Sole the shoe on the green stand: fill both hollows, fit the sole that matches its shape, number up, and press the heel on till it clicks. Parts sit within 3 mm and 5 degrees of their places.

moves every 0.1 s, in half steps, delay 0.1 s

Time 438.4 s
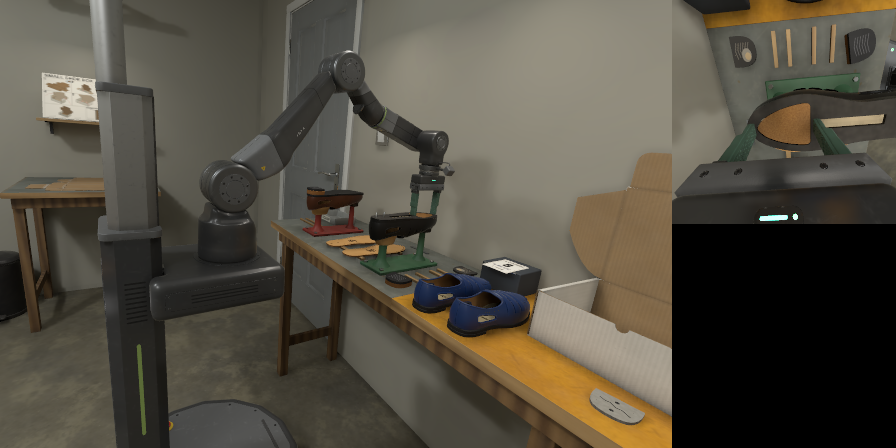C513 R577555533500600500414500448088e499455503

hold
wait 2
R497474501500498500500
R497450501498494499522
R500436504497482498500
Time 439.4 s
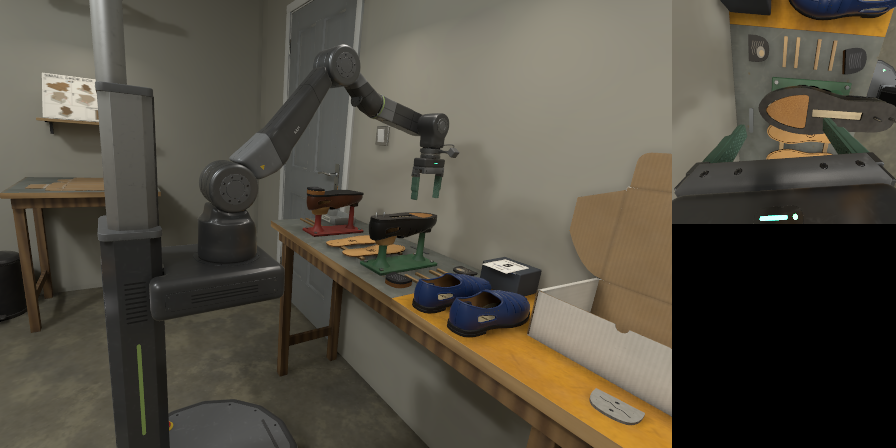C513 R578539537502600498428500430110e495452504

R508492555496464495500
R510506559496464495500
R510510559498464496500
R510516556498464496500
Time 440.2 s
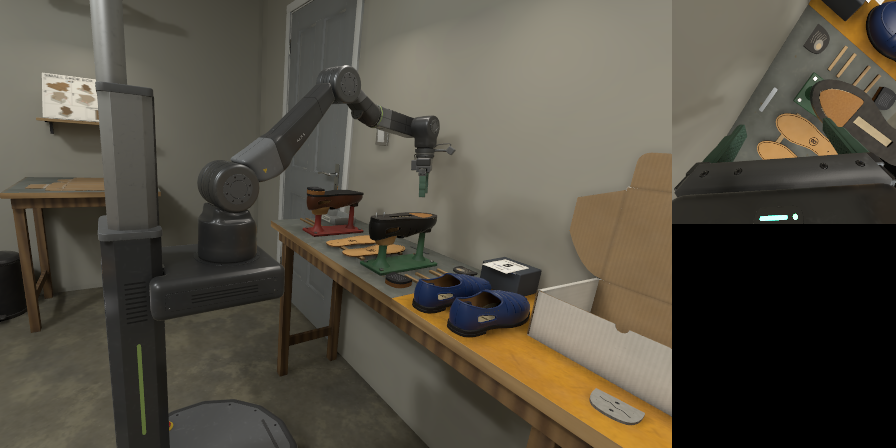C513 R582544560510599497474499403110e498464518

R508552529500464496500
R507554519500464496500
R506554513502464494500
R506558509502464494500
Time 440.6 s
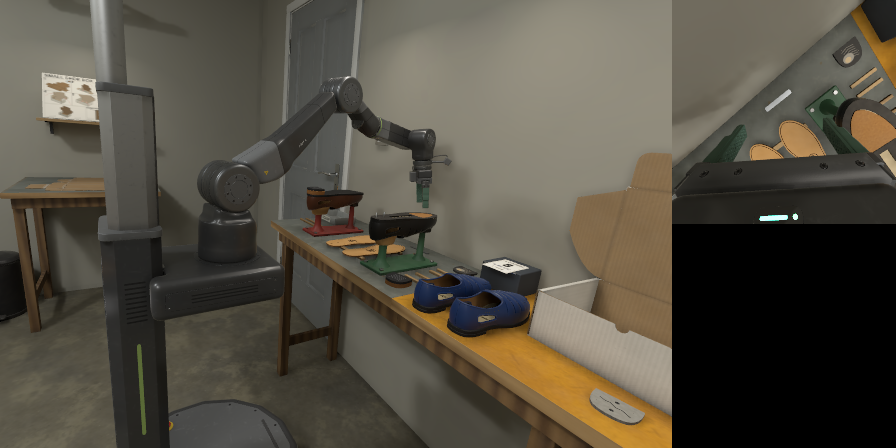C513 R585557566514599500504500400110e500469521

R506558506502462494500
R505558503500464496500
R505558503502464494500
R505560503502464494500
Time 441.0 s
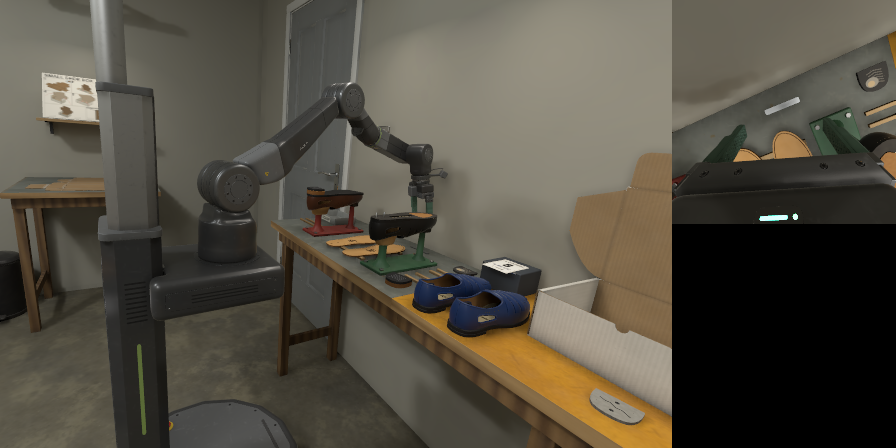C513 R586570567517598505531500405110e503473522

R505558503503466495500
R503554502502474497500
R504546500501484498500
R503526499
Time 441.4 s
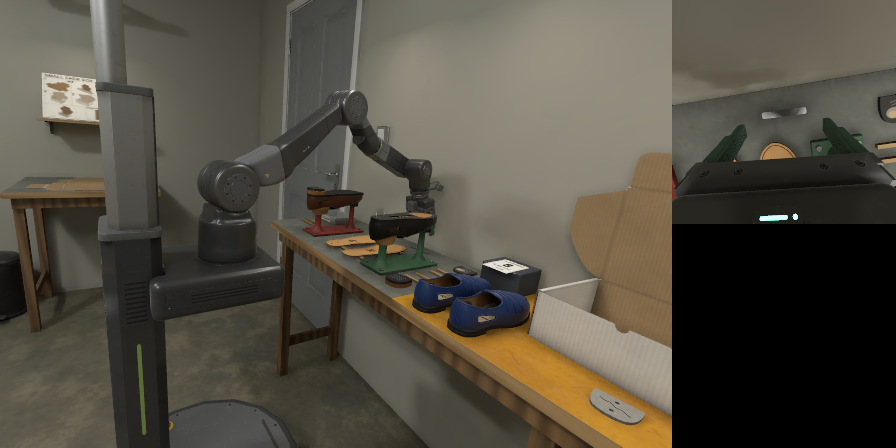C513 R587582568518598510549500413110e506478524

hold
R498496499
hold
hold
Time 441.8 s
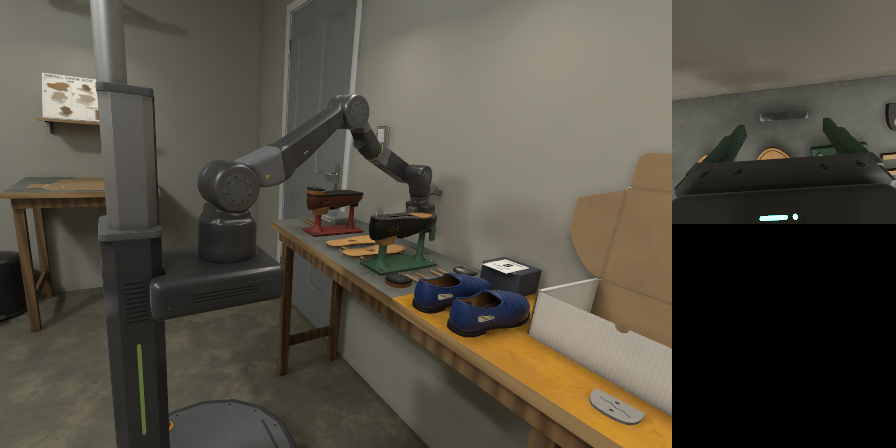C513 R587583568518598510549500413110e506479524

hold
hold
R501498498
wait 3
R505522503
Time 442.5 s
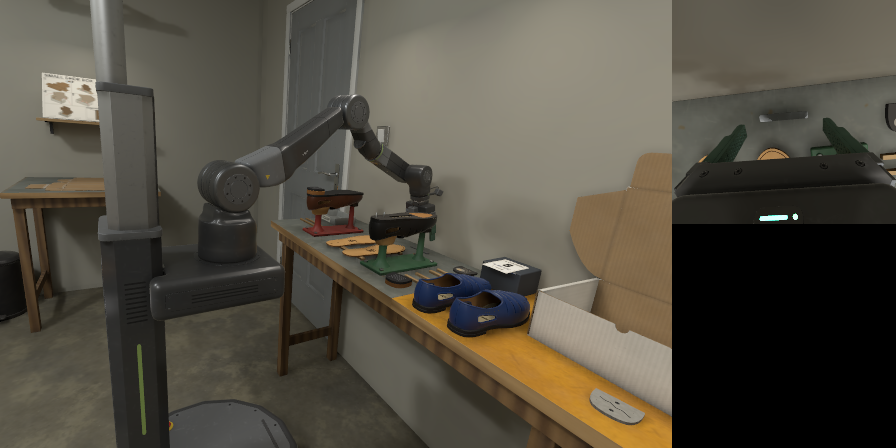C513 R588583568518598510549500413110e506479524

R512544508
R513558506
R508554503
R502540501
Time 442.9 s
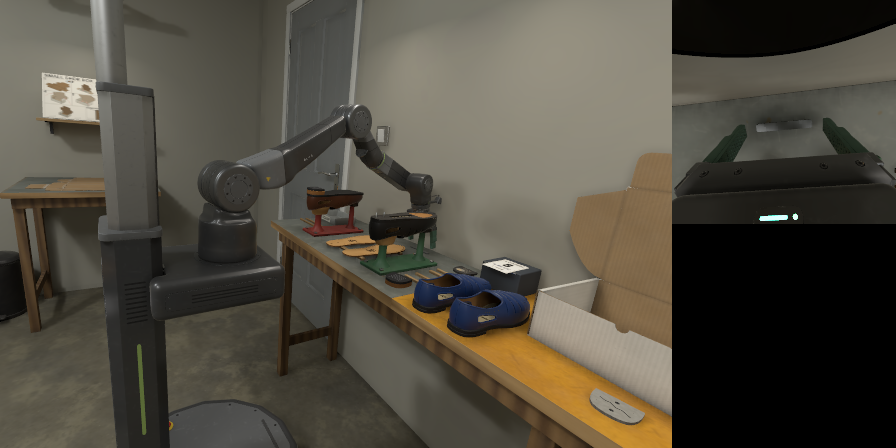C513 R590594569518598510549500413110e510487526

R500524500
hold
R498502499
hold
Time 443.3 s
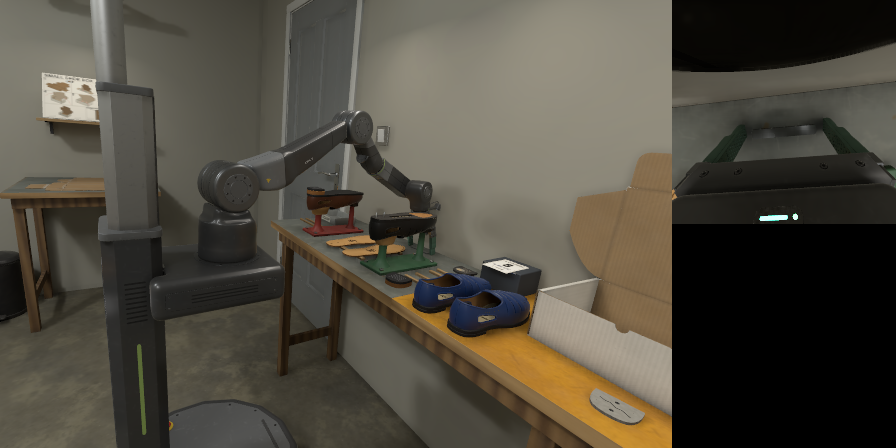C513 R590597570518598510549500413110e510489527

hold
R499498497500498500497
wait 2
R498498499
R498498499500500500497
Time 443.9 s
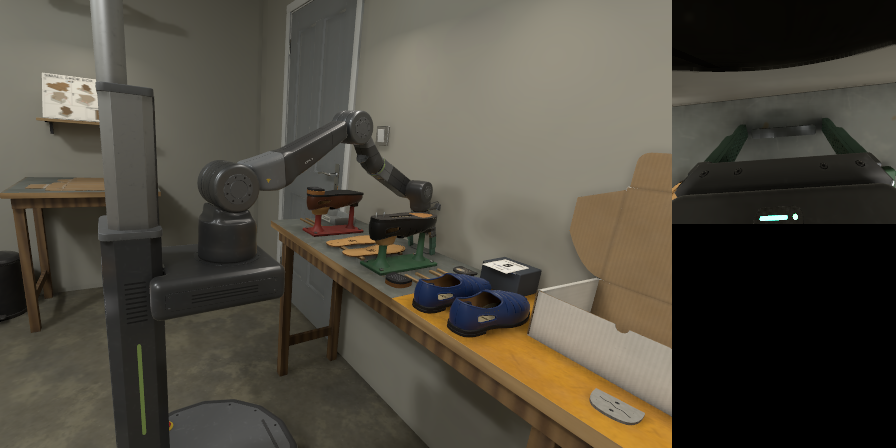C513 R590597570518598510550500413107e511489527

hold
R498498499500500500497
hold
R498498499501500498497
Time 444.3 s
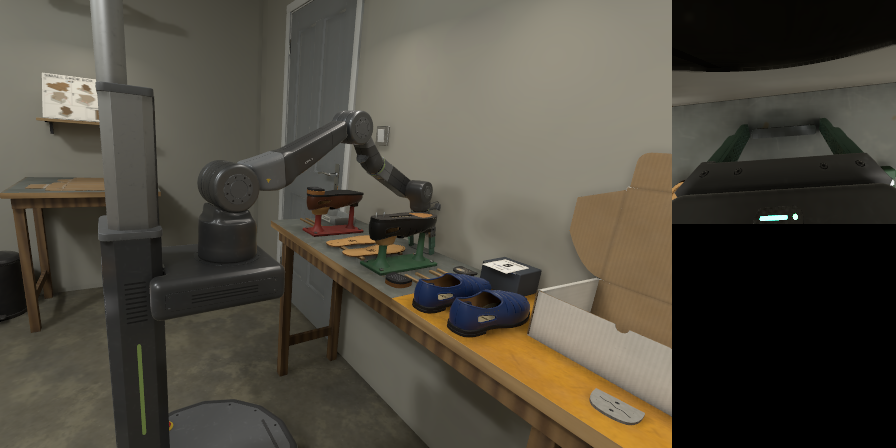C513 R590597570518598510550500413101e511489527

hold
R498498499500500500497
hold
R498500499500500500497
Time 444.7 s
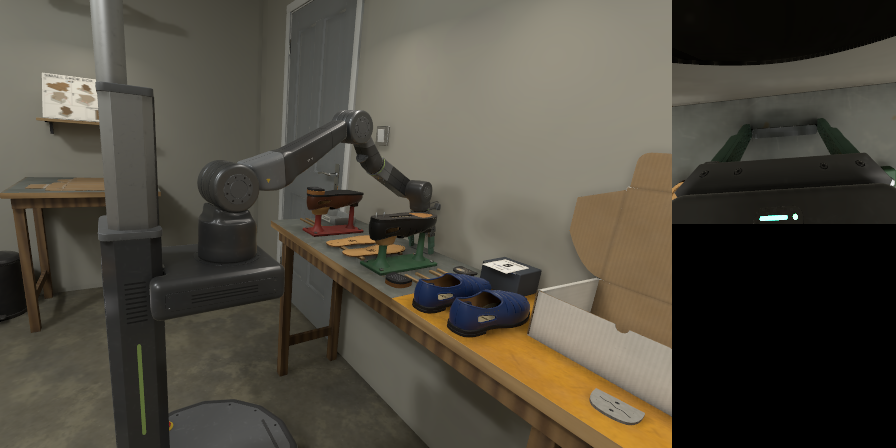C513 R590597570518598510550500413094e510489527

hold
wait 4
R497478498500502500500
R495456497500504500500
R493434493500516500500
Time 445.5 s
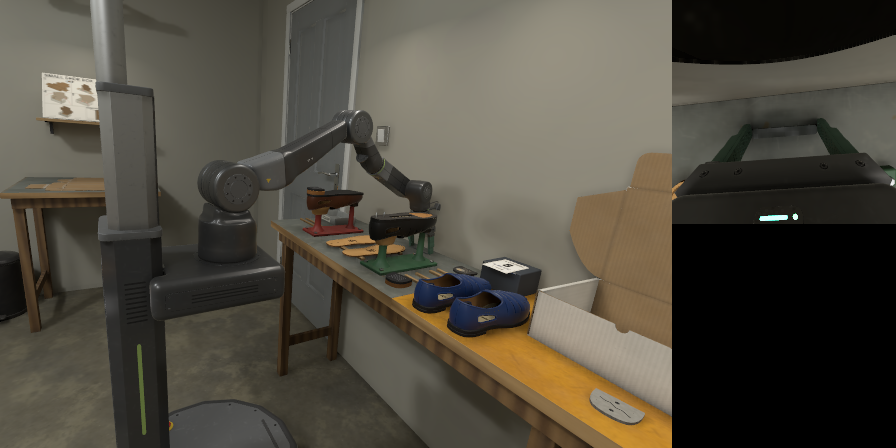C513 R590594570518598510549500413093e509486526

R488428490500528500500
R486426489500534500500
R486428489500536500500
R486430489500538500500
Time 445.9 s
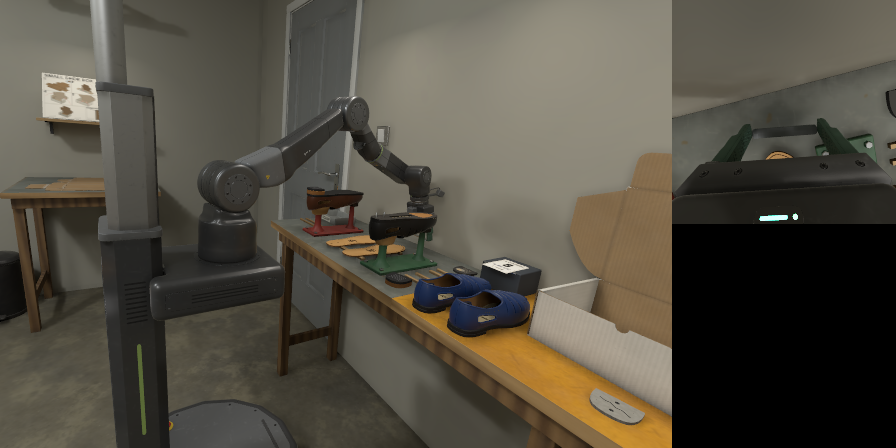C513 R588580568520598506531500405093e504476524

R488430490500536500500
R484430488500536500500
R482432484500538500500
R479434477500538500500
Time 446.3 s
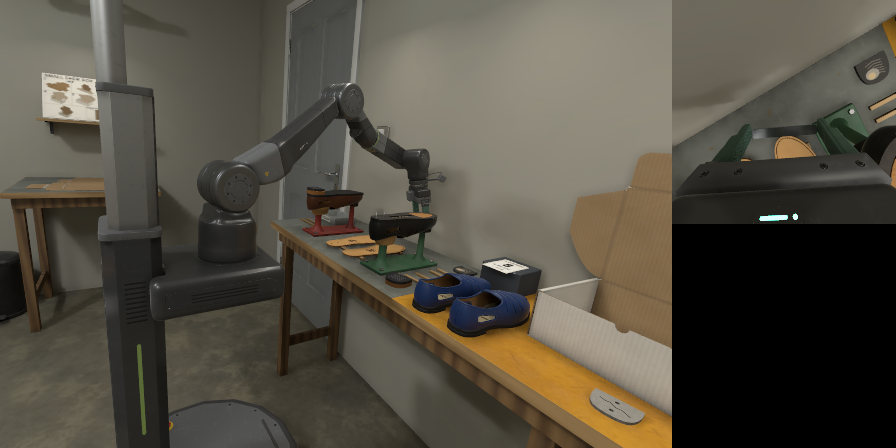C513 R585565565521598501504500400093e499468522

R478438472500536500500
R474446462500536500500
R471454453500538500500
R466466445500538500500
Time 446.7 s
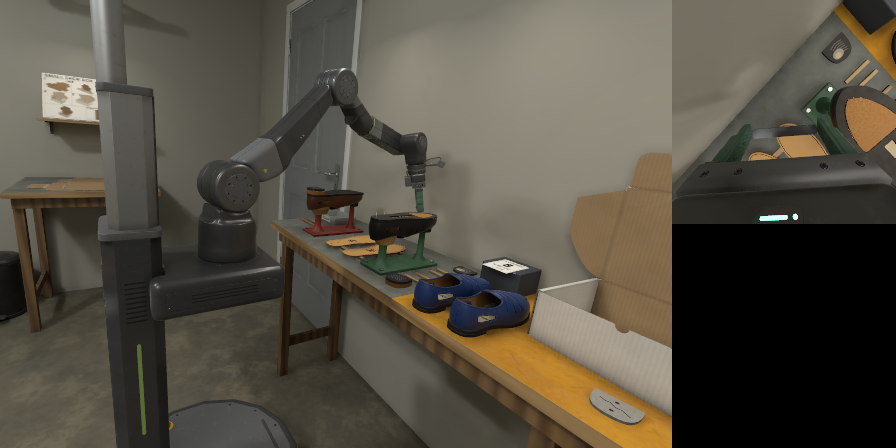C513 R580553559521598495476500403093e494459517

R465480440500536500500
R466490438499536502500
R464496437499536502500
R464498437500538500500
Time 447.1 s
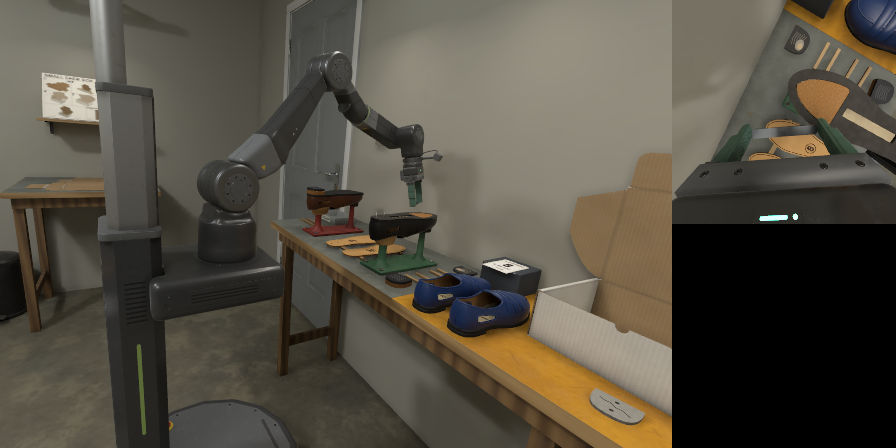C513 R573549547518598490451500413093e489452510

R464498434500538500500
R465498435500536500500
R464500437500536500500
R463498436500536500500
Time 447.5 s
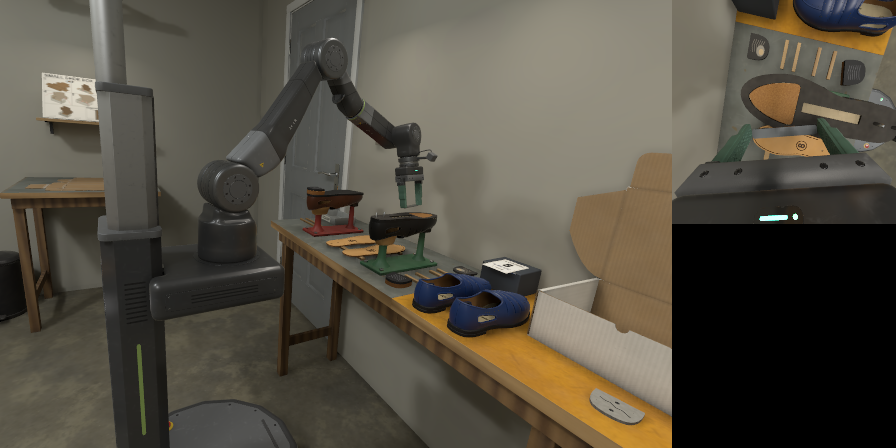C513 R566550533515598485429500430093e485446504

R463498436500536500500
R468498442500526500500
R474498455499514502500
R484498473
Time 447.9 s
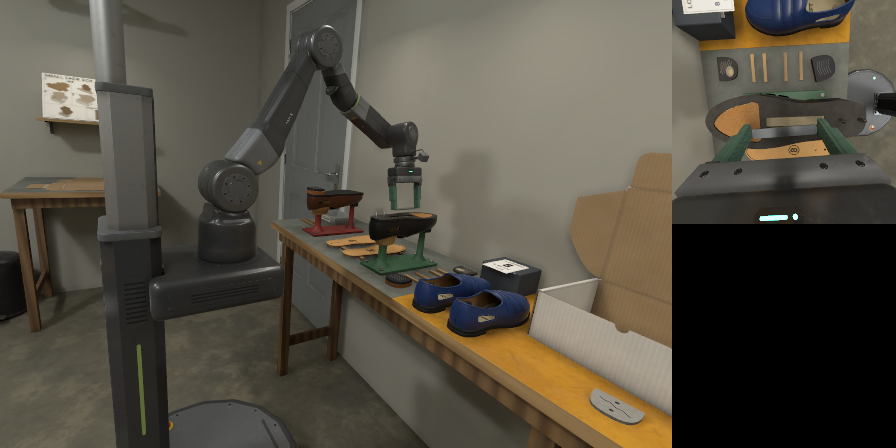C513 R559550521511598483415501447093e481441498

hold
R497500498500500500500
hold
R498500499
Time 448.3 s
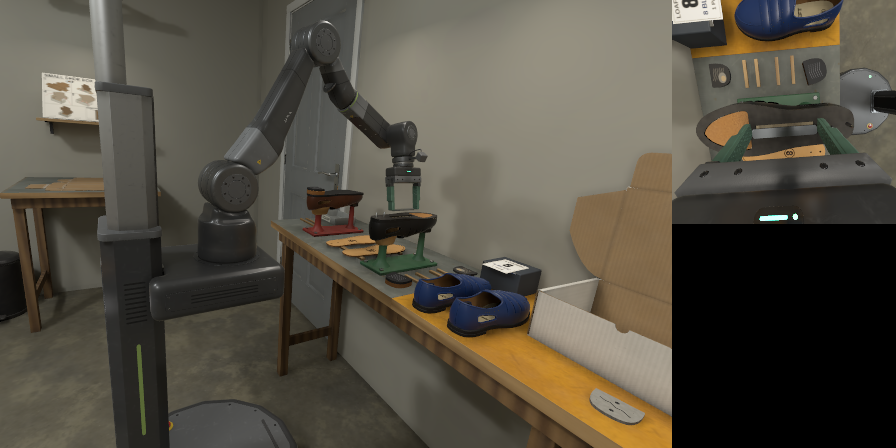C513 R557550518511598482415500448093e481441497

R498510499
R498522499
R498524499
R499516502
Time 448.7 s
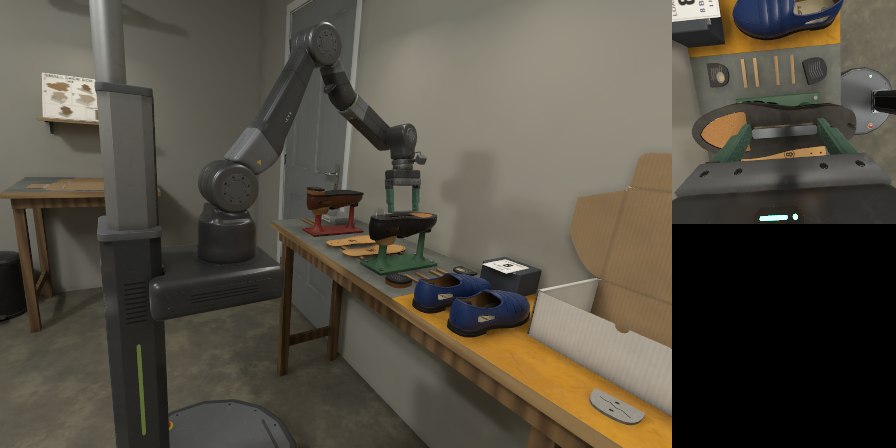C513 R557553518511598482415500448093e482442498

R498508499
R498502499
hold
hold
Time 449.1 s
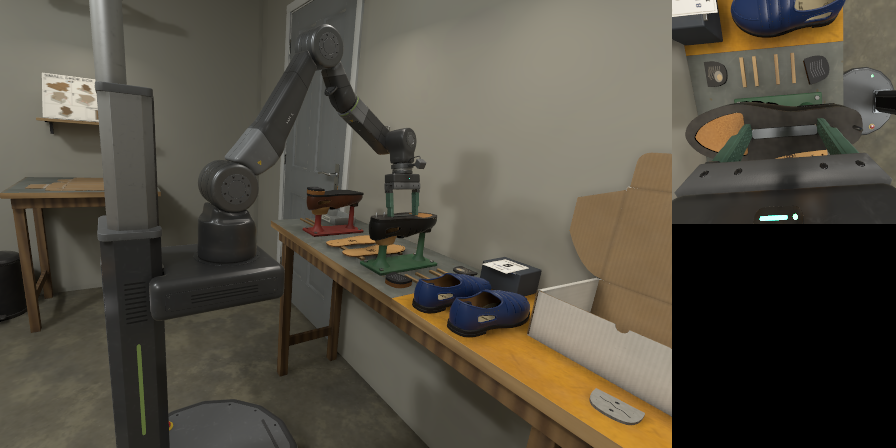C513 R557554519511598482415500448093e483442499

R498500499500500500509
hold
hold
hold
hold
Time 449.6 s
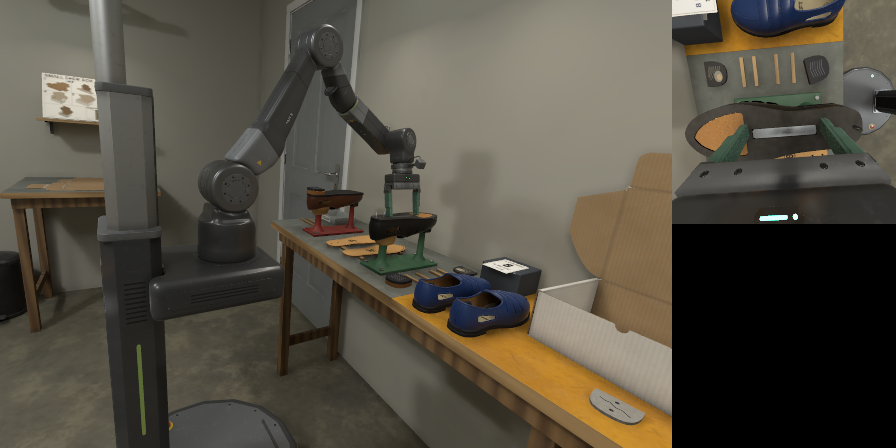C513 R557554519511598482415500448102e483442499

hold
R497478501
R496456502500496500500
R491442511502484501500
R487442520503472502500
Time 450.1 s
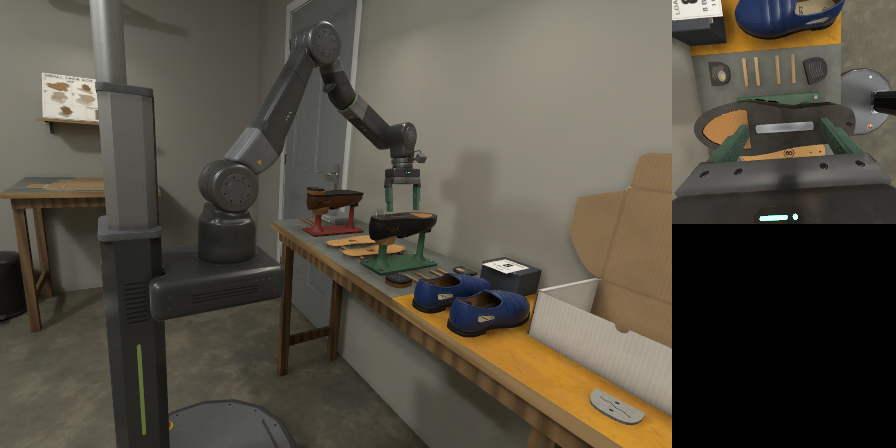C513 R556546520512598484419500441102e479440497

R481456533503466502500
R477476544503466502500
R473496549503464502500
R473512549502464504500
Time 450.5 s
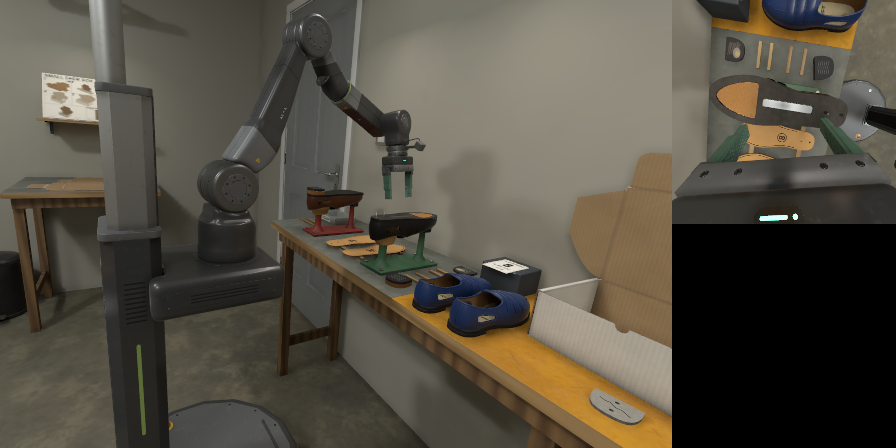C513 R552542528513598489434500425102e474438497

R473524547502464504500
R475532543504464505500
R474534541504466505500
R476534542502466504500
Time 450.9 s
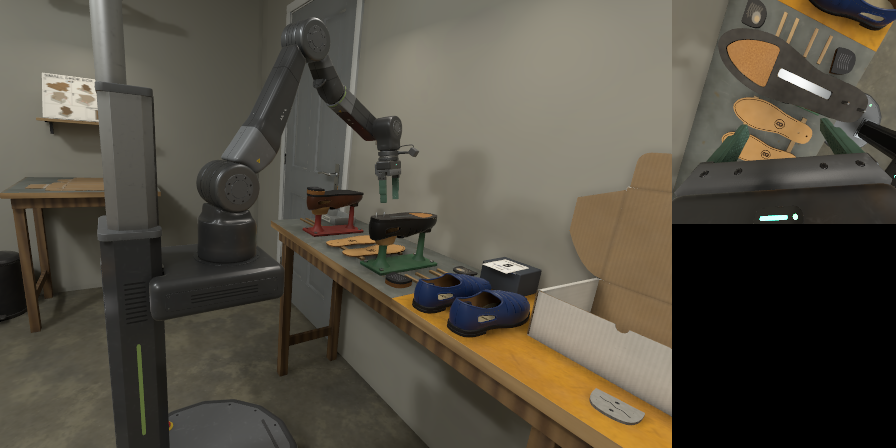C513 R547548538512599494456500410102e474439501

R476534542502464504500
R476534542502464504500
R476536542502464504500
R477536540501464506500
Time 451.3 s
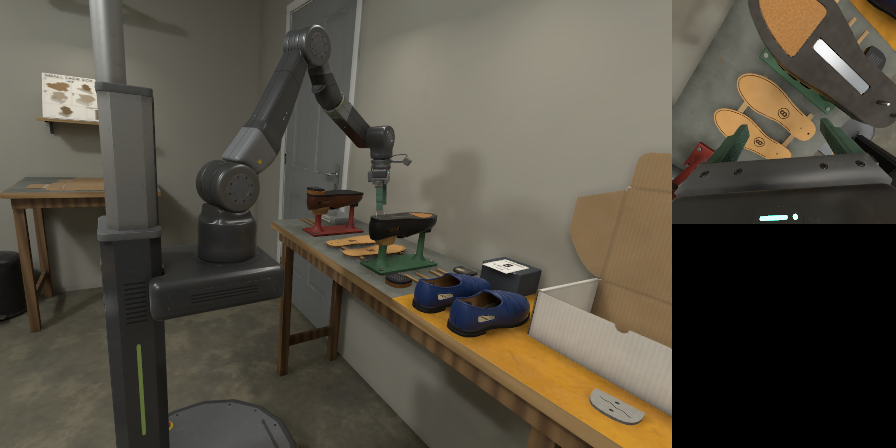C513 R542556547510599498481500402102e475442507

R477534540501464506500
R475534539500466504500
R474534541500466504500
R474536541500464504500
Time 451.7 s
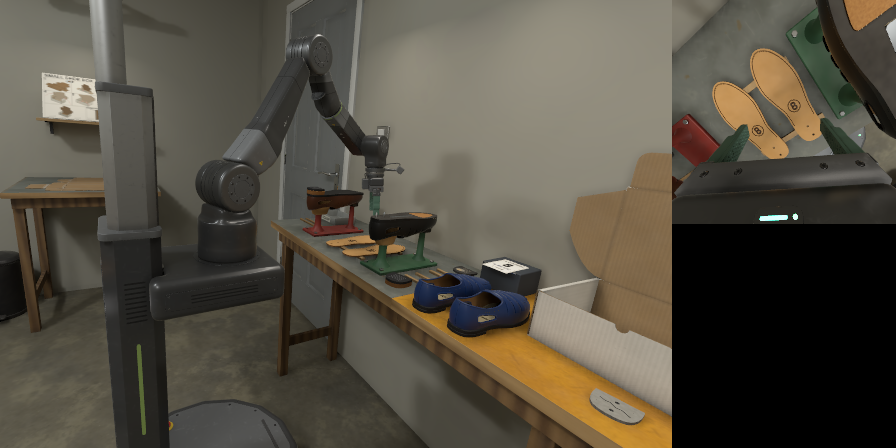C513 R537564557506600500511499401102e476446513

R477536540500464504500
R477536540500464504500
R475534539500464504500
R475534539500466504500
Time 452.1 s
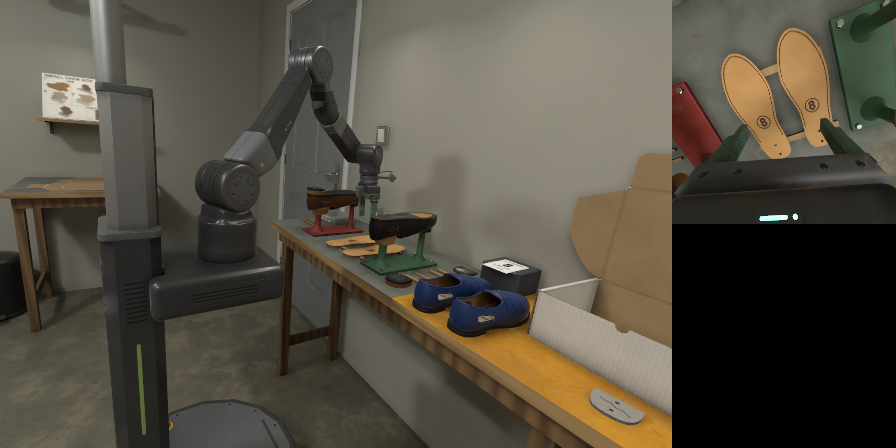C513 R532571565504600501534499406102e477451521

R475534539500466504500
R475536539500466504500
R477534535499474502500
R481528530499486502500
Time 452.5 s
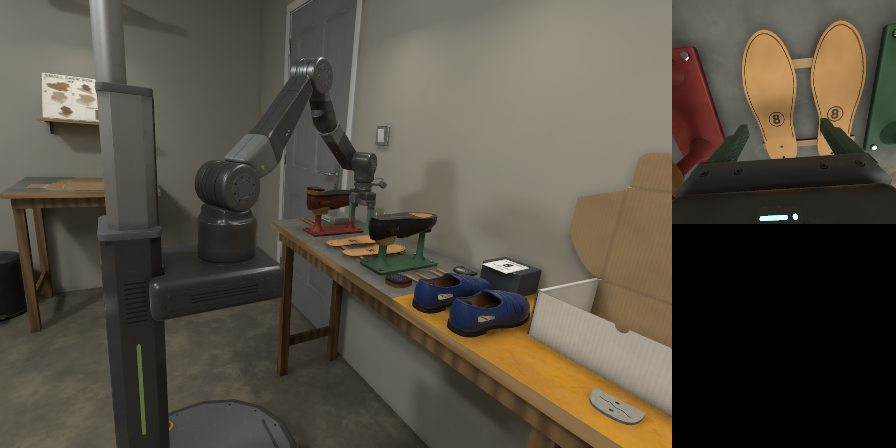C513 R528579574501600500554500416102e477457528

R489514517
hold
hold
hold
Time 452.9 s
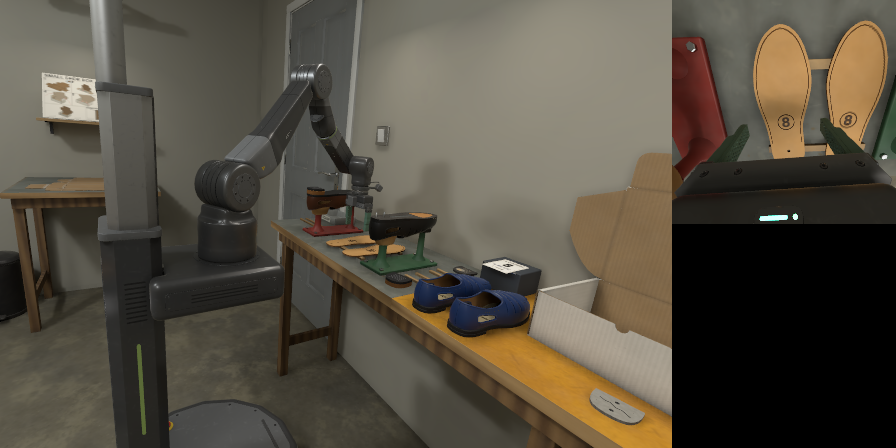C513 R526581576500600500556500417102e477459530

hold
R499522497
R499546497500498500500
R498560499
R498556499
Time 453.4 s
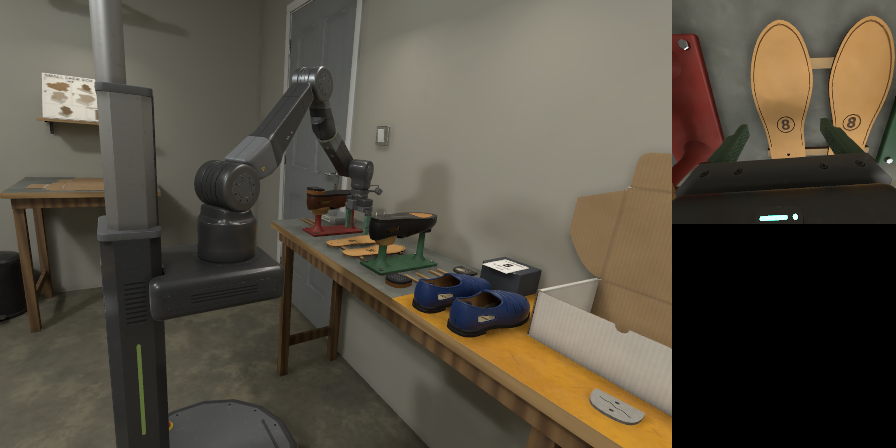C513 R526588576500600499557500418102e479463533

R499540497
R499522497
R499510497
hold
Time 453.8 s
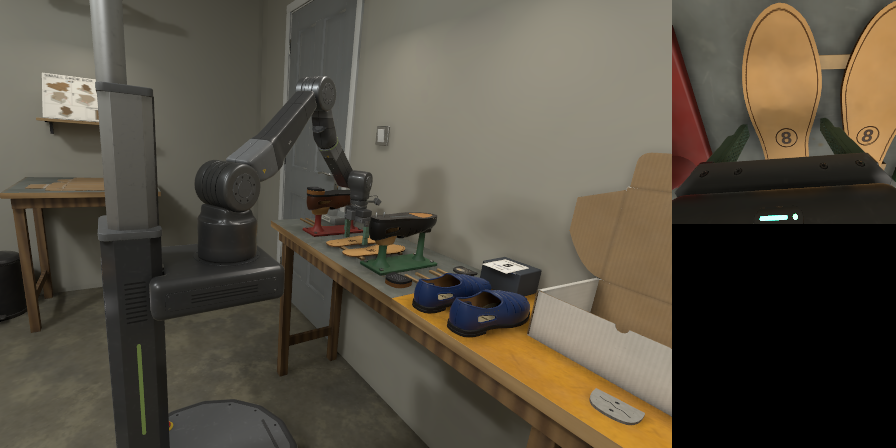C513 R526596576500600499557500418102e481467536

hold
hold
R499496497503500499495
hold
R499498497500500500500
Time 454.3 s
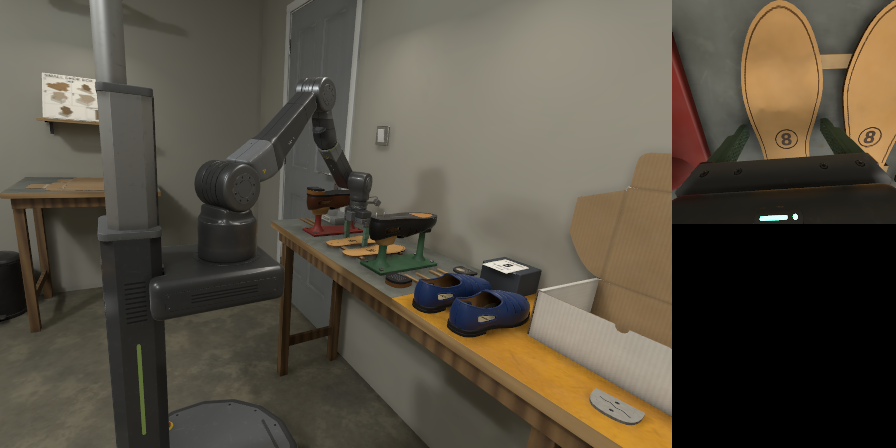C513 R526596576500600501557500418102e481466535

hold
R500500500500500500495
hold
R499498497500500500495
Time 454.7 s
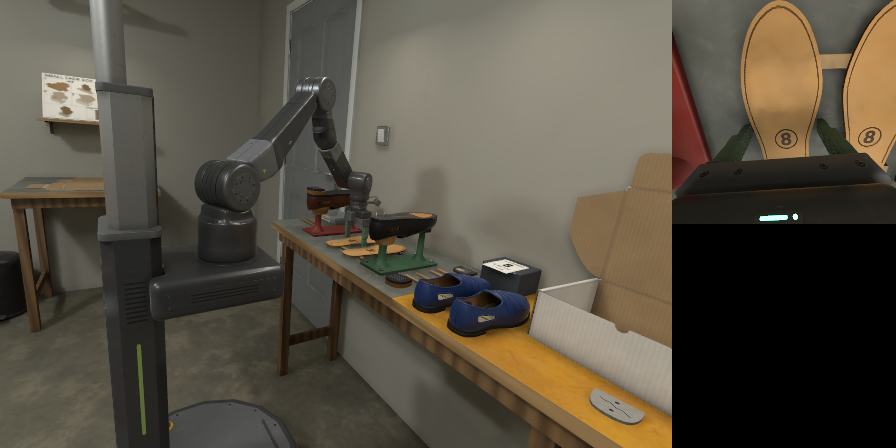C513 R526596576500600500557500418092e481467536

hold
R499498497500500500495
hold
R498498499500500500495
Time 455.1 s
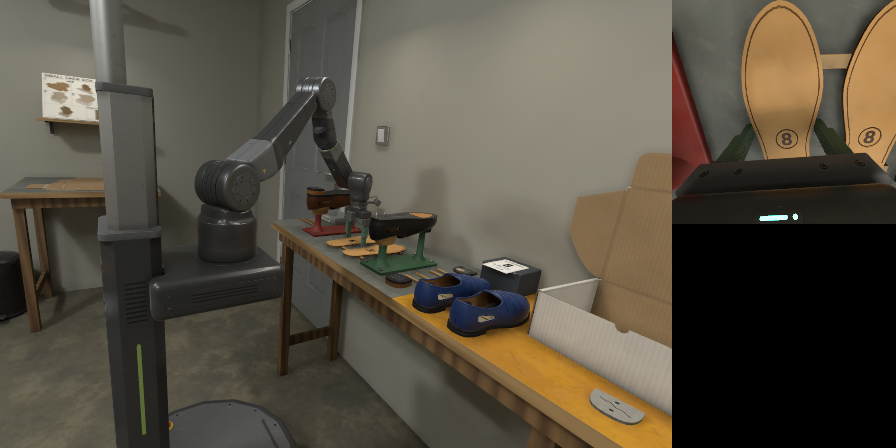C513 R526596576500600500557500418085e481467536

hold
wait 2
R501478498
R500454496
R503424492503502499500
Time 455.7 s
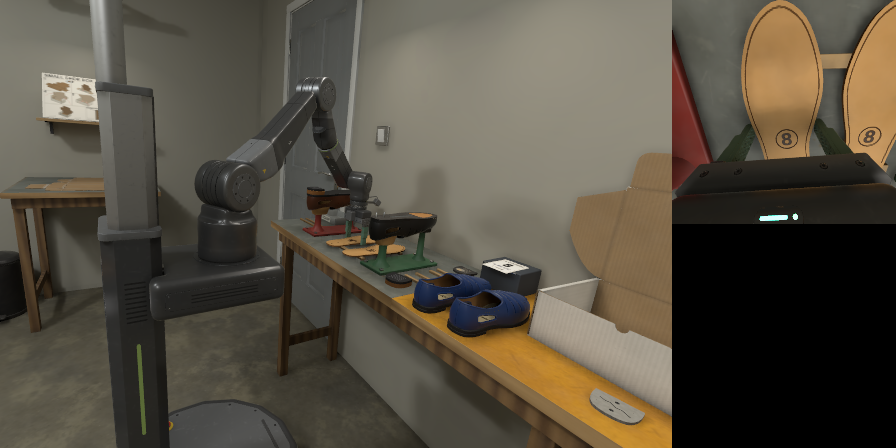C513 R526593576500600500557500418085e480464534

R507406485
R513396475500502500500
R519398462
R528404449500502500500
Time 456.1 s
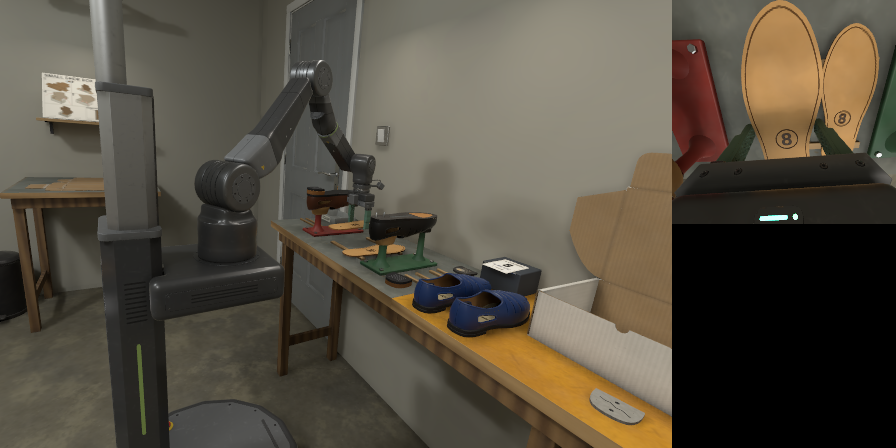C513 R528574573500600501556500417085e476453523

R535414437500504500500
R543428425
R547440419
R550452413500502500500
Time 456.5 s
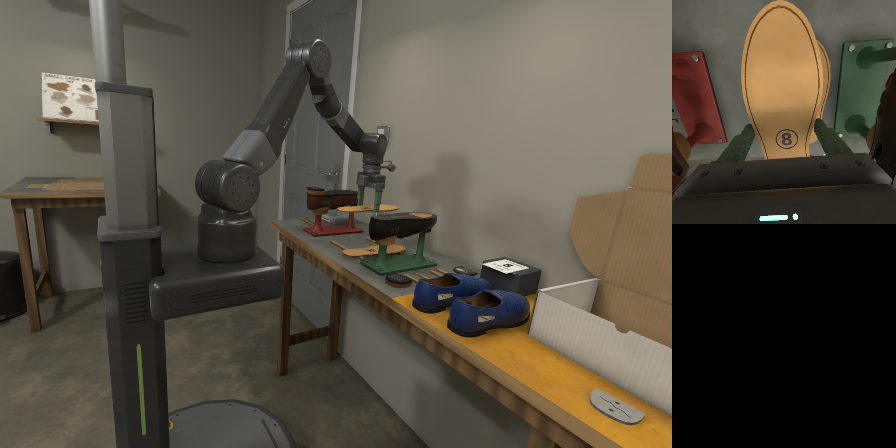C513 R536557559500600501554501416085e476444511

R552462410
R555472407498502499500
R556478405498502499500
R553484408
